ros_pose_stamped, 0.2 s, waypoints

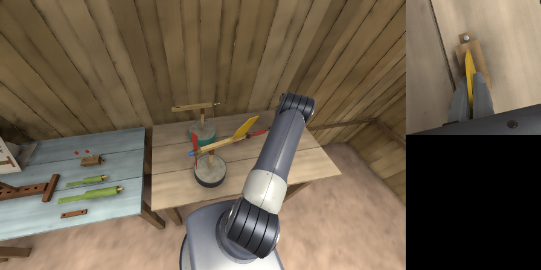R 546 -489 82, -1 -35 -94, -100 2 1, 4. Base. Head -12 52. Camera 16 136 809, 61 -13 -78, -20 -98 0
pose: {position: {x: 0.5456, y: -0.4887, z: 0.0822}, orientation: {x: 0.689, y: -0.703, z: 0.123, w: 0.129}}
gripper: {position: 0.0035}
base: {forward: 0.0000, left: 0.0000, turn_left: 0.000}
head: {pan: -0.204, tilt: 0.901}

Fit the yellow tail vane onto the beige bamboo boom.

pose: {position: {x: 0.5453, y: -0.4883, z: 0.0835}, orientation: {x: 0.689, y: -0.703, z: 0.122, w: 0.130}}
gripper: {position: 0.0000}
base: {forward: 0.0000, left: -0.0001, turn_left: 0.000}
